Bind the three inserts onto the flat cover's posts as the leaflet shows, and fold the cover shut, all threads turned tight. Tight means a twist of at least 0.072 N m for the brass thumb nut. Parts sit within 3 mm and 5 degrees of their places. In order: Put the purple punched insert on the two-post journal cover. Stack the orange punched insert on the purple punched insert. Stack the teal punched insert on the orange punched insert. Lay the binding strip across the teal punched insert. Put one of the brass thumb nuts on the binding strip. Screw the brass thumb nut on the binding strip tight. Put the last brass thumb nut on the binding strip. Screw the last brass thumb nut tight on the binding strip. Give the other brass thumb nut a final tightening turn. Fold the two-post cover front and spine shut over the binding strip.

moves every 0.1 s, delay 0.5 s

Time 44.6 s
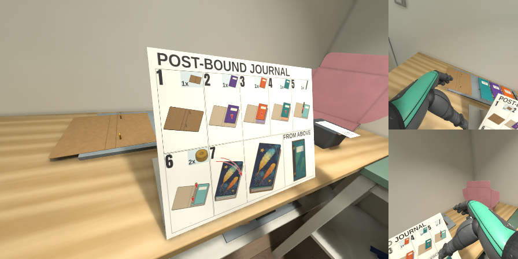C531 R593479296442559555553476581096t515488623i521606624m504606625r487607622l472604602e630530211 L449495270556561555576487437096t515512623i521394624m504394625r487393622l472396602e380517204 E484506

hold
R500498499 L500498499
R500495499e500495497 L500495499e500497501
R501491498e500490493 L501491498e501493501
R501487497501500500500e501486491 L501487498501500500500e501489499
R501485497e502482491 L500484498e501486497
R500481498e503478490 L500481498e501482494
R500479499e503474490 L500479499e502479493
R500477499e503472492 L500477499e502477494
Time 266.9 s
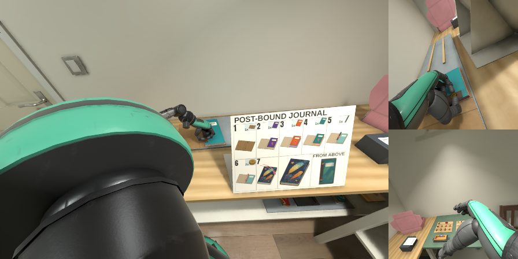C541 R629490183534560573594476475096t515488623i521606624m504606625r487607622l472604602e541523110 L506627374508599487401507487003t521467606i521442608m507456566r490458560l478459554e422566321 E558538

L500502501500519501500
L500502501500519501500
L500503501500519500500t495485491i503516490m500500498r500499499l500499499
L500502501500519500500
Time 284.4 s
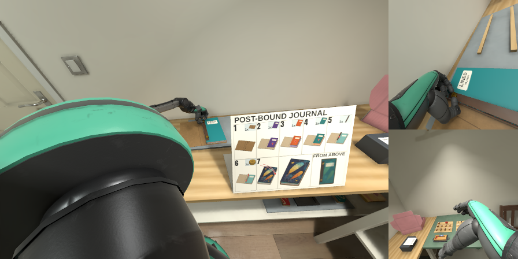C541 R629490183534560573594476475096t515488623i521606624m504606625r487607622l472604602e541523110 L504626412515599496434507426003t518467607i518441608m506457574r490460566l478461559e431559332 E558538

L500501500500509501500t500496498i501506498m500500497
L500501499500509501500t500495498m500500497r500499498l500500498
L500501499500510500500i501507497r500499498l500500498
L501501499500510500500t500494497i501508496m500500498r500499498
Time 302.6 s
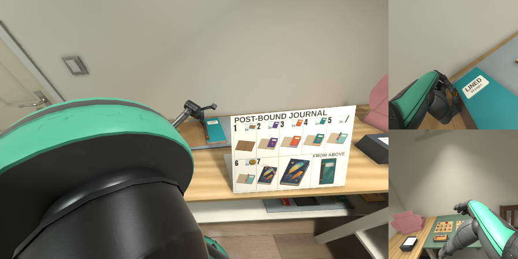C541 R629490183534560573594476475096t515488623i521606624m504606625r487607622l472604602e541523110 L504627412514599506491507401002t520466606i518442608m506455562r490457556l478458551e444588318 E558538

L501501500t500501500i500501500
Li500499500
L501500500t500502500i500498500
Lt500503500i500497500
Lt500505502i499496500
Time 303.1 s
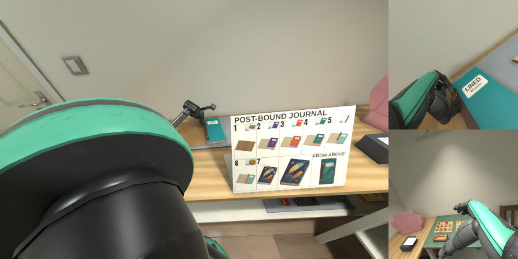C541 R629490183534560573594476475096t515488623i521606624m504606625r487607622l472604602e541523110 L504627412514599506490507401002t519466606i518442608m506455562r490457556l478458551e443588318 E558538

Lt499506501i499494500m500501505r500500503l501501504
Lt499506501m500502507r500501504l500501503
Lt498502500i500502500m500501511r500502510l501502508
L500500500t500496500i501505500
L501499501499499499500t500495500
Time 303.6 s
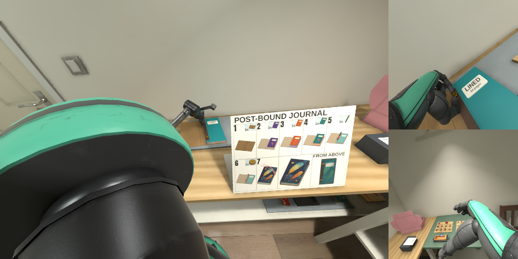C541 R629490183534560573594476475096t515488623i521606624m504606625r487607622l472604602e541523110 L504627412514599506489507401006t519468606i518439608m506455562r490457556l478458551e443588318 E558538

Lt500495500i501506500
Li501505500
L500500500501501500500t500498500i500505500
Lt500501499i500502499
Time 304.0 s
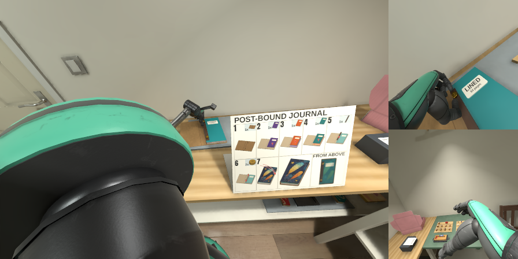C541 R629490183534560573594476475096t515488623i521606624m504606625r487607622l472604602e541523110 L504626412514599506489507401012t518473607i517435608m506457570r490459561l478460555e443588318 E558538

L500501500500504500500t500498498i500504497m500500499r500500498l500500499
L500502500499507500500t500497498i501506497m500500498
L500503500500510500500t500496499m500500497r500500497l500500498
L501503500500511500500
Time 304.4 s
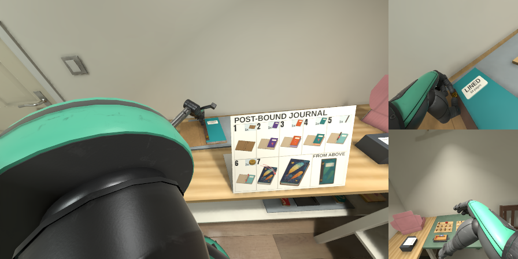C541 R629490183534560573594476475096t515488623i521606624m504606625r487607622l472604602e541523110 L504626413515599505490506401004t517468607i519442609m506456574r490459566l479461559e443588318 E558538

L501503501500512500500t500496498m500500498r500500498
L500503501500512500500i502507497m500500498l500499499
L500502500500512500500t499495497r500499498l500499498
L501502500500512500500i502508496
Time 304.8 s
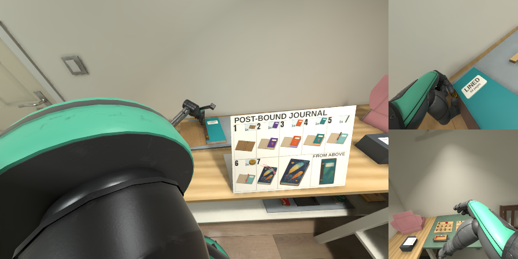C541 R629490183534560573594476475096t515488623i521606624m504606625r487607622l472604602e541523110 L504626413515599504483506402003t518468606i518443608m506456573r490459565l479461558e442587319 E558538

L502502500500513500500
L501503500500513500500t499493496i501510495m500500498r500500499
L501503500500512500500
L501502500500512500500
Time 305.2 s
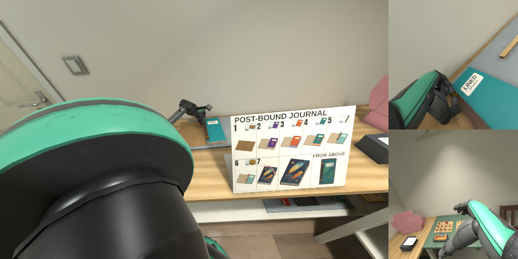C541 R629490183534560573594476475096t515488623i521606624m504606625r487607622l472604602e541523110 L504626413516599502466507406003t519467606i519443608m506456570r490459563l478460557e440584320 E558538

L501502500500512500500t499491495i501511494m500500499r500500499l501500499
L501503500500512500500
L501503500500513501500t498490494i501512493m500500499r499499498l500500498
L501502500500513501500
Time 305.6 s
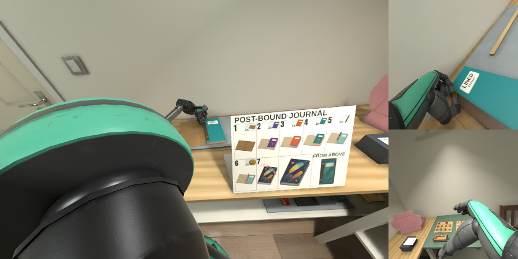C541 R629490183534560573594476475096t515488623i521606624m504606625r487607622l472604602e541523110 L505626413516599499451507413003t519467606i520443608m506456569r490459561l478460555e439582322 E558538

L501502500500512500500t498489494i503513493m500500499
L501503499500512500500t498488493m500500499r500500499l500499499
L501503499500513500500t497487493i503514492m500500498
L501503499500513500500
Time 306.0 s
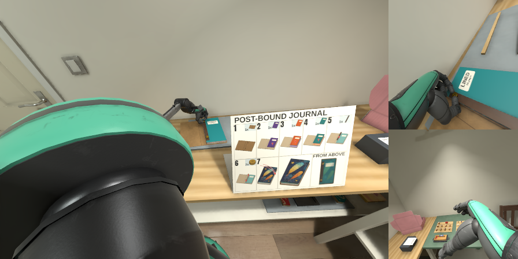C541 R629490183534560573594476475096t515488623i521606624m504606625r487607622l472604602e541523110 L505626413516599497437507422003t520467607i519443608m506456567r490459560l479460555e440580324 E558538

L501503499500513500500t497486492i503515491m500499499r500499499
L501503498500512501500
L501503498499509501500i504517490m500499499r500499499l501500499
Lt499485491r500500499
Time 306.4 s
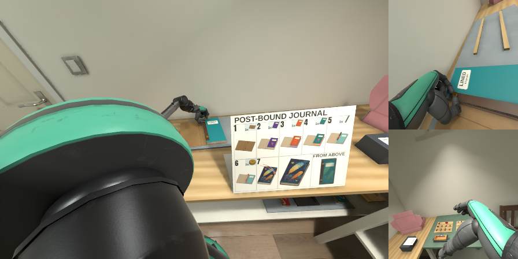C541 R629490183534560573594476475096t515488623i521606624m504606625r487607622l472604602e541523110 L505626413514599494423507436003t521467607i518443608m506456566r490458559l478459553e443578328 E558538

L500503498500502500500i504518489
L500503498
hold
Lt499486492i503516490m500500499r500499499l500499499
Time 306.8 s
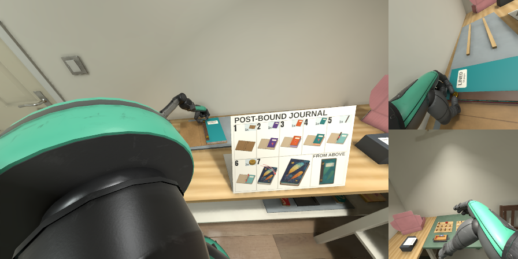C541 R629490183534560573594476475096t515488623i521606624m504606625r487607622l472604602e541523110 L505626413513599492414507450002t519467606i519443608m506455565r490457558l478459553e446576331 E558538

L500502498t499493497i501508496r500500499
Lt500501500i500500501m500500501r500501500l500500501
L500501498i500499500m500500501r500500501l500501501
L500500499t500502500i500498500
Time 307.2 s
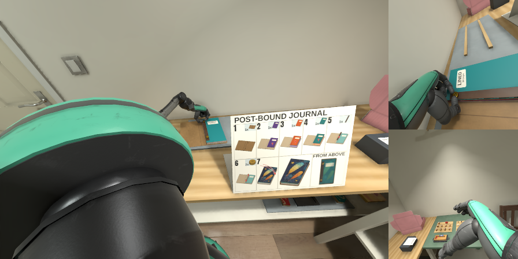C541 R629490183534560573594476475096t515488623i521606624m504606625r487607622l472604602e541523110 L505626413513599491412508452003t519467607i518443609m506455563r490457556l478458551e447576331 E558538

L500499499t500503501i499497500
Lt500505500i499496500
Lt499505501i499492499m500501504r500500502l500500502
Lt499502499i499494499m500501507r500503504l501503503
Lm500501508r500503504l501502505
L500493500i500499500r500501503
L500484500m500500503r500500502l500500503
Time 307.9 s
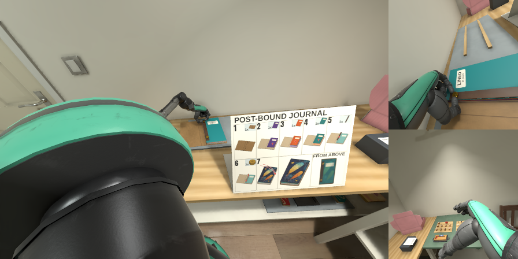C541 R629490183534560573594476475096t515488623i521606624m504606625r487607622l472604602e541523110 L505626413513599491412507453006t519469607i518440609m506455564r490457557l478459552e446576331 E558538

L499480500m500500502r500500502l500500503
L500482500r500501503l500500502
L500489500r500500502
Lr500500502
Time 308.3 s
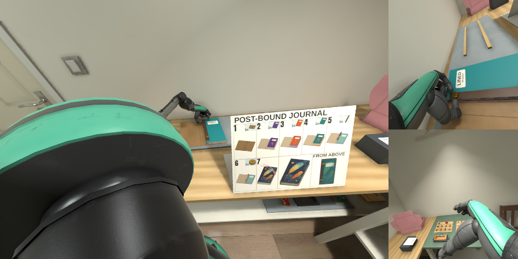C541 R629490183534560573594476475096t515488623i521606624m504606625r487607622l472604602e541523110 L505626413513599491412507453012t518472606i517434608m506456571r490460561l479461556e446576331 E558538

hold
hold
Lt500500501i500500501
Lt500503505i499495508
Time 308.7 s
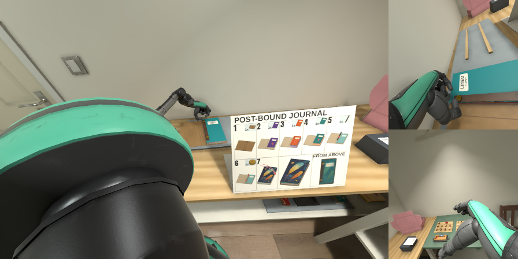C541 R629490183534560573594476475096t515488623i521606624m504606625r487607622l472604602e541523110 L505619413513599491412507453012t518472606i517434608m506456574r490460564l478461559e445574331 E558538

Lt500515516i497481516
Lt501529517i498468515
L500499500t498534511i499468507
Lt498525503
Li501492498
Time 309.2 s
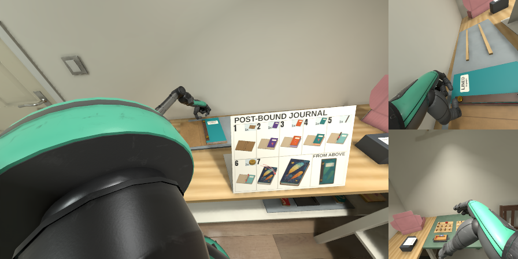C541 R629490183534560573594476475096t515488623i521606624m504606625r487607622l472604602e541523110 L505618413513599491412507453013t518473607i517432610m506456574r490460566l478461559e444574332 E558538

Lt498505499
Lt499502499
hold
L496500497502501498500t499492501i499504500
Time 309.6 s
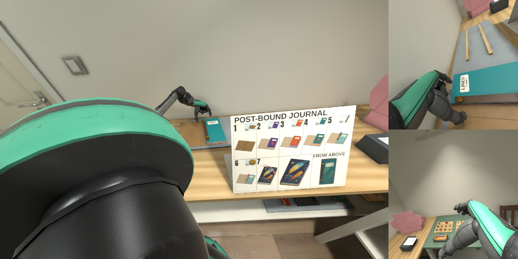C541 R629490183534560573594476475096t515488623i521606624m504606625r487607622l472604602e541523110 L505618413513599491412507453065t517507624i515396624m506456574r490460566l478461559e444573332 E558538

L488498491506503494500t499486501i499510500
L478497485510505490500t500484501i500510500
L469496480514506487500t500487500
L464496477516507485500t500487500i500507499
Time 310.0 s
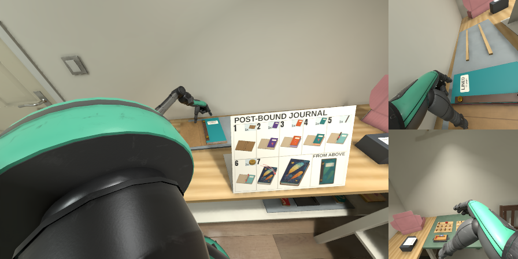C541 R629490183534560573594476475096t515488623i521606624m504606625r487607622l472604602e541523110 L505618413513599491412507453069t515512623i516398625m506456574r490460566l478461559e444573332 E558538

L461496476518508483500t500485500i500511500
L461496476518508482500t500487500i500512500
L461497476518508483500t500496500i500512500
L465498479517508484500t500499500i500505500
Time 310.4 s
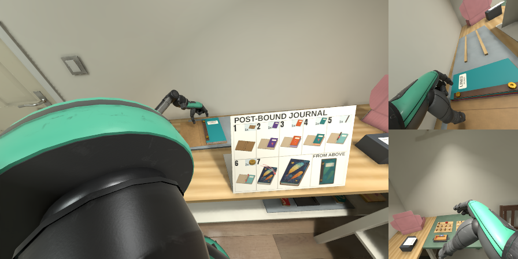C541 R629490183534560573594476475096t515488623i521606624m504606625r487607622l472604602e541523110 L497617407526597503412525461047t515495624i515409626m506456574r490460566l478461559e436581321 E558538

L473501483515508486500t500499500i500505500
L479506488511506489500
L481513492505503494500i500504500
L484516495t501494499i501508499m500500498r500500499l501500499
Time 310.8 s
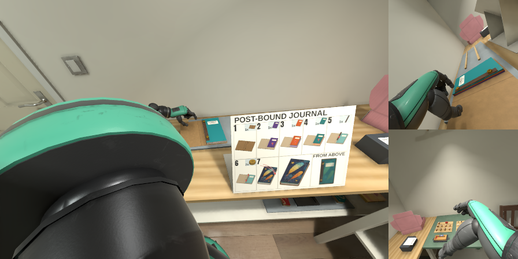C541 R629490183534560573594476475096t515488623i521606624m504606625r487607622l472604602e541523110 L482614398550584524418554481027t515481624i515422625m506456574r490460566l478461559e433591303 E558538

L490515497t500499500i500501500m500500501r500500501l500500501
L495511499i500498500m500500501
L498507500r500500501l500500501
L499503500
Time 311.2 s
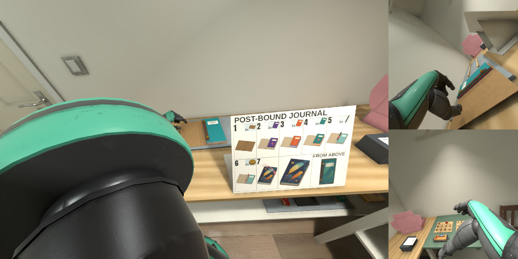C541 R629490183534560573594476475096t515488623i521606624m504606625r487607622l472604602e541523110 L472616393564570532427568497024t515481624i515427625m506456574r490460566l478461559e435594299 E558538

L499501500
hold
hold
hold
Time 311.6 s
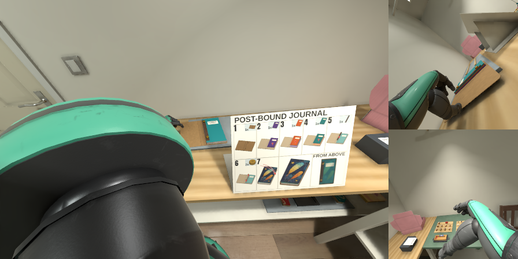C541 R629490183534560573594476475096t515488623i521606624m504606625r487607622l472604602e541523110 L469621392564570532427568497022t515479624i516428625m506456574r490460566l478461560e435594300 E558538

hold
L502503499
L503507497499499500500
L504509497498498500500
L504508497
L504505498499499500500
L504502499
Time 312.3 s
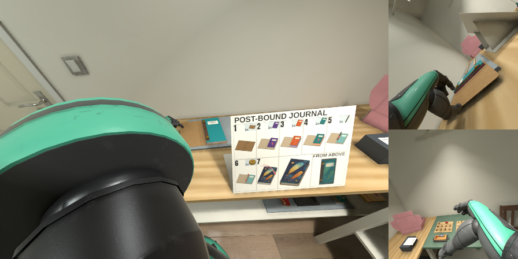C541 R629490183534560573594476475096t515488623i521606624m504606625r487607622l472604602e541523110 L468621392564570531427568497023t515479624i515427625m506456575r490460566l479461560e435594300 E558538

L505500500
L505499501
L504497501
L504494500e497499498
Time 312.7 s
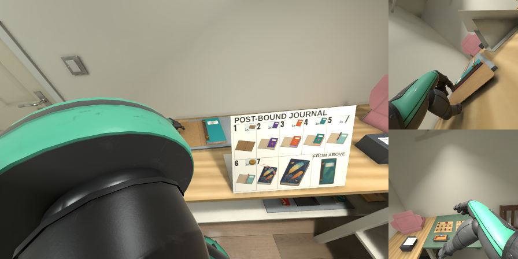C541 R629490183534560573594476475096t515488623i521606624m504606625r487607622l472604602e541523110 L470625391563571531427568494023t515479624i515427625m506456575r490460566l479461560e436596298 E558538

L504493500
L504493500
L505490500
L506487500
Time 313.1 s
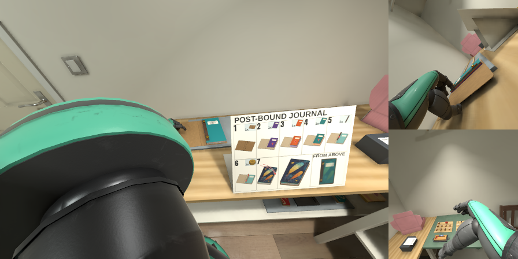C541 R629490183534560573594476475096t515488623i521606624m504606625r487607622l472604602e541523110 L472625391563571531427568494024t515481624i515427625m506456575r490460566l479461560e437596298 E558538

L508483501
L511481501
L516478501
L520476501
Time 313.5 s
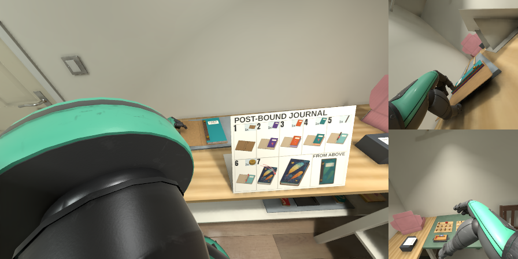C541 R629490183534560573594476475096t515488623i521606624m504606625r487607622l472604602e541523110 L474622391563571531427568494023t515480624i515427625m506456575r490460566l479461560e436596297 E558538

L524477502500500501500
L528480502500500502500
L532486502500500506500
L534492503499500510500
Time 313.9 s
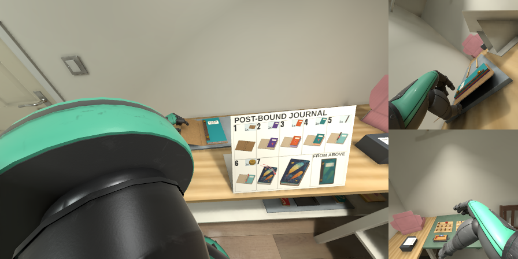C541 R629490183534560573594476475096t515488623i521606624m504606625r487607622l472604602e541523110 L478614391563571531427568494023t515480624i515427625m506456575r490460566l479461560e436596296 E558538

L535499503499500512500e495492512
L533503503499500513500
L526505502499500513500
L518505501500500512500
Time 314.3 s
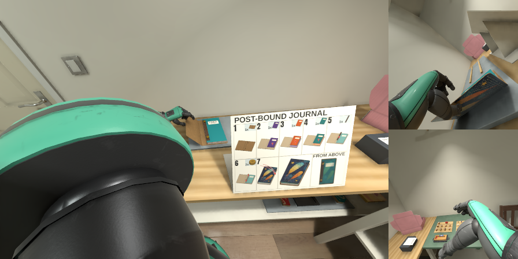C541 R629490183534560573594476475096t515488623i521606624m504606625r487607622l472604602e541523110 L487606392562572531426567494023t515480624i515427625m506456575r490460566l479461560e437596297 E558538

L512504500500500511500
L509503500499500511500
L508502501499500511500
L509502501499500510500
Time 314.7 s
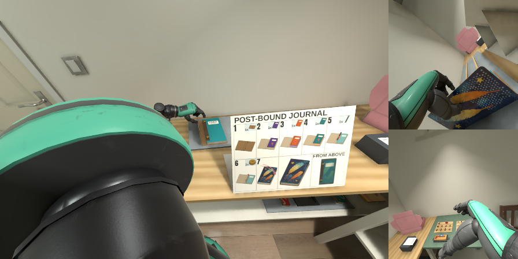C541 R629490183534560573594476475096t515488623i521606624m504606625r487607622l472604602e541523110 L502606393547583529414551493023t515480624i515427625m506456575r490460566l479461560e435592304 E558538

L509502501499500510500
L509502501500500509500
L510502500500500509500
L510503500499500509500
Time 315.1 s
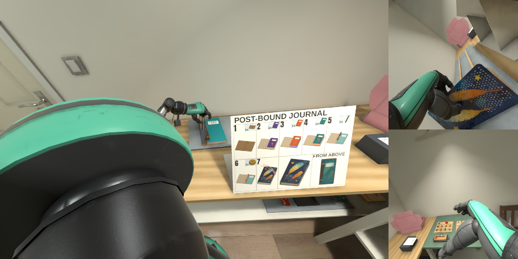C541 R629490183534560573594476475096t515488623i521606624m504606625r487607622l472604602e541523110 L507608393532590528407535492023t515480624i515427625m506456575r490460566l479461560e433588309 E558538

L510503501499500509500
L509503501499500508500
L509503501500500508500
L510504500500500508500
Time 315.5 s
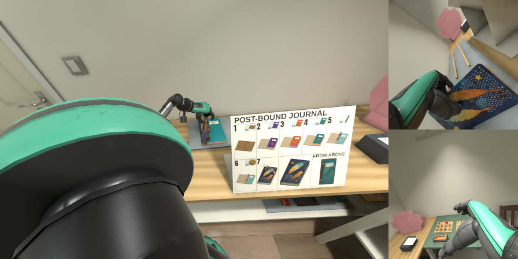C541 R629490183534560573594476475096t515488623i521606624m504606625r487607622l472604602e541523110 L510610394519594528403522492023t515480624i515427625m506456575r490460566l479461560e433584314 E558538

L510505500499500507500
L509505501499500507500
L508505501500500507500
L507504500500500507500
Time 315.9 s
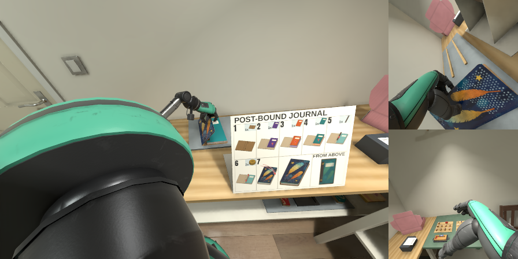C541 R629490183534560573594476475096t515488623i521606624m504606625r487607622l472604602e541523110 L514611394506596526401509492023t515480624i515427625m506456575r490460566l479461560e434580320 E558538

L507504500499500506500
L506504501499500506500
L506504500500500506500
L506503500500500505500
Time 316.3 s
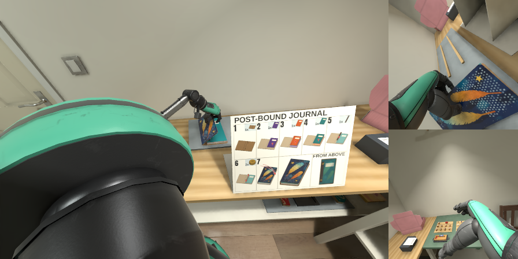C541 R629490183534560573594476475096t515488623i521606624m504606625r487607622l472604602e541523110 L517613394495597525400497492023t515480624i515427625m506456575r490460566l479461560e437576326 E558538

L506499501500500501500
L506496501500500498500
L504496500
hold
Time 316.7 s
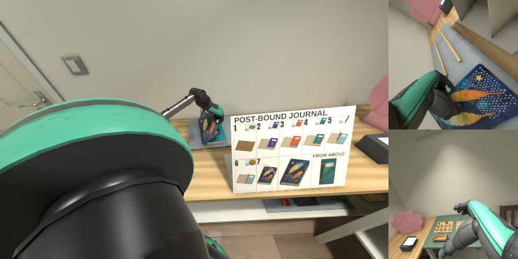C541 R629490183534560573594476475096t515488623i521606624m504606625r487607622l472604602e541523110 L520615395487596524401489492023t515480624i515427625m506456575r490460566l479461560e440574329 E558538

hold
hold
L498497499501500494500
L497493499501500489500
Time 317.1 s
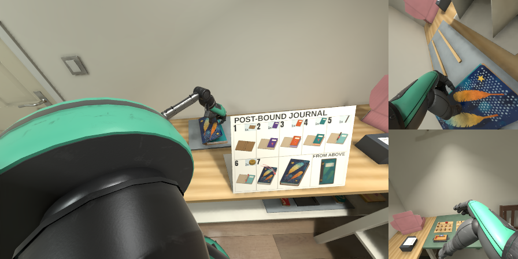C541 R629490183534560573594476475096t515488623i521606624m504606625r487607622l472604602e541523110 L522615395484596525401486492023t515480624i515427625m506456575r490460566l479461560e442573331 E558538

L496492500501500488500
L496493500501500490500
L497496500
hold
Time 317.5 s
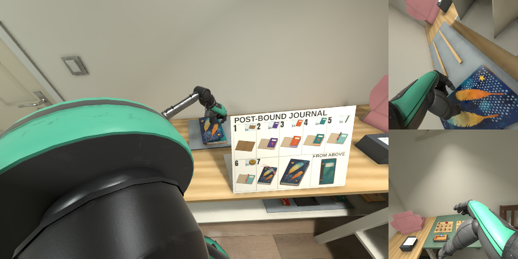C541 R629490183534560573594476475096t515488623i521606624m504606625r487607622l472604602e541523110 L522615395486596525401487492023t515480624i515427625m506456575r490460566l479461560e442573331 E558538

L500500500500500500500
L500500500
L499500500500500499500
L491500499500500493500
